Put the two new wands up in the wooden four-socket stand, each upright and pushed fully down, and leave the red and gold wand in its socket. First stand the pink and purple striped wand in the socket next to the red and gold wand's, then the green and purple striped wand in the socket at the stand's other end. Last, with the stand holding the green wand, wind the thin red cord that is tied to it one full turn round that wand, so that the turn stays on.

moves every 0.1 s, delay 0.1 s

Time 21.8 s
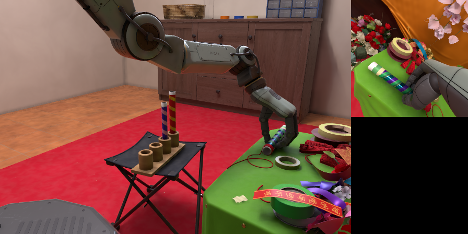C518 R577582451500600500585500447019t520535649i528573651m505573649r483573646e480506418

Rt503530490
Ri499481493m501493497
Rr500495498
Rt502529490
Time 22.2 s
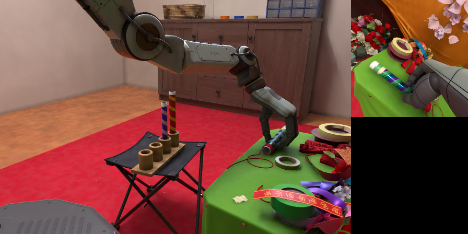C518 R577582451500600500585500447018t520535649i527573650m505573649r484572646e480506418

hold
hold
R501498501500500500500
R500492501
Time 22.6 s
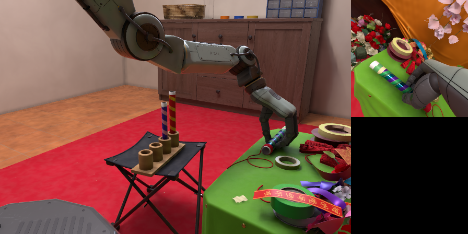C518 R577581451500600500585500447018t520535649i527573650m506572649r483571645e479506417

R499480501499499500500
R495471503498498500500
R485477506494496500500
R475488509490494500500
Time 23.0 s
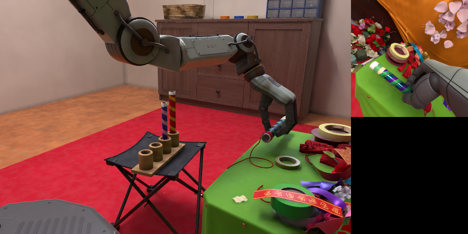C518 R572570452501600494587497452018t520535649i527573650m506572649r483571645e475509417

R466497512487491500500
R462503513486490500500
R460506513486489500500
R460506512486488500500
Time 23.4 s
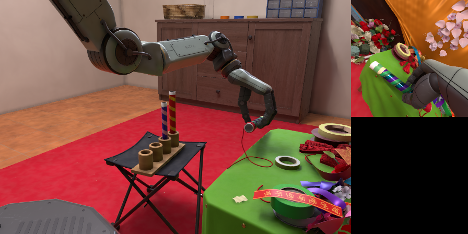C518 R557569456504597477593488465018t520535649i527573650m506572649r483571645e463515418

R461506512486488501500
R462505511486488502500
R464505511487488503500
R465506510488488503500
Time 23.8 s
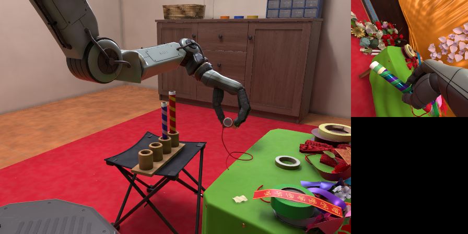C518 R538571461509589456598485489018t520535649i527573650m506572649r483571645e453519417

R468506510488487504500t500529490m500495498r501497499
R470507508488487505500
R473506507489488505500
R474506506488488504500
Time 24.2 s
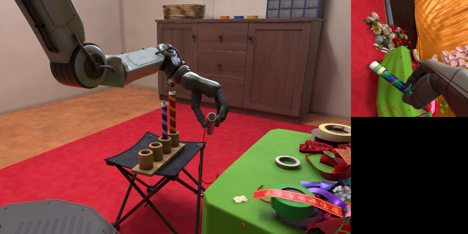C518 R524572464515581443599490511018t520535649i527573650m505573649r484571645e445522415

R475504505487489503500
R475503503487490502500
R476501503486490501500
R476500501486490499500
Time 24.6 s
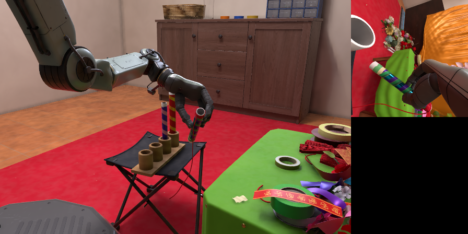C518 R513571464524567430596496529018t520535649i527573650m505573649r484571645e440523414

R476498499486490498500
R476496498486491496500
R476493498486492494500
R475492497486492493500
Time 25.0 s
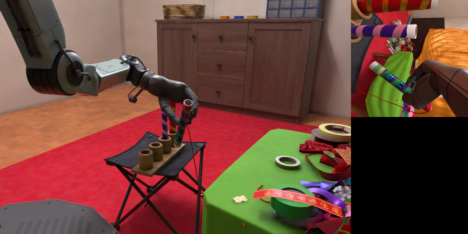C518 R504568463537551423591497542018t520535649i527573650m505573649r484571645e434525411

R473492496487491492500
R471493495488491492500
R470492495488490492500
R468493494488489492500
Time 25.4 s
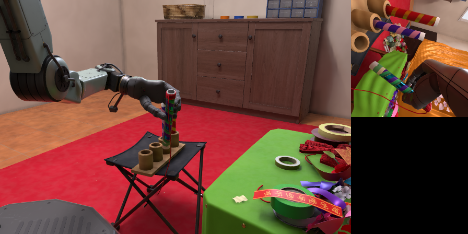C518 R490562460557528423581494558018t520535649i527573650m505573649r484571645e427528404

R468495493489488493500
R468497493490488494500
R468499493490488495500
R469502492490487496500
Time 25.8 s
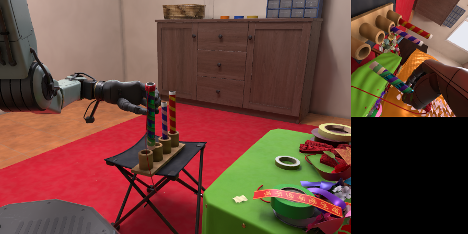C518 R476559458573511433568497574018t520535649i527573650m505573649r484571645e424530392

R472503492491487497500
R477504494491488498500
R486505501493490499500
R494505508495493500500
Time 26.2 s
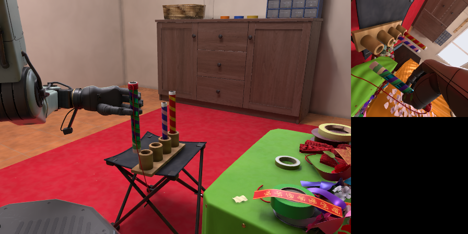C518 R468560457584501446554505584018t520535649i527573650m505573649r484571645e424530383

R504505514i499480492
R511504519
R514504521
R514504521
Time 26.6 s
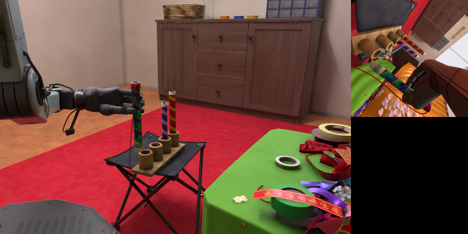C518 R472561465585500447553506585018t520535649i526572650m505573649r484571645e423530388

R511504517500499500500
R508503512
R505502506
hold
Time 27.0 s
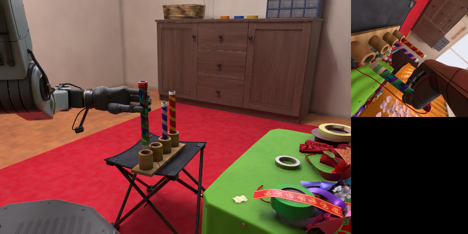C518 R475562470585500447553506585018t520535649i526572650m505573649r484571645e423530393

hold
hold
hold
hold
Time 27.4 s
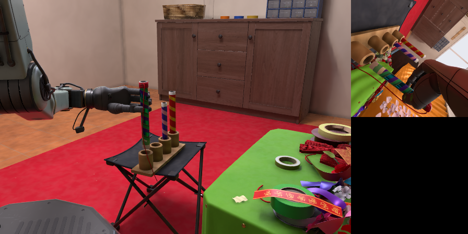C518 R475562470585500448552506585018t520535649i526572650m505573649r484571645e423530393

R500501500
hold
hold
R500501501
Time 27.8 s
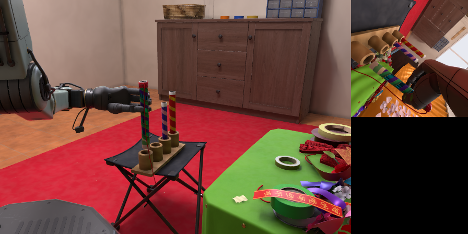C518 R475562469585500448552506585018t520535649i526572650m505573649r484571645e423530393

Rm500496499
hold
hold
hold
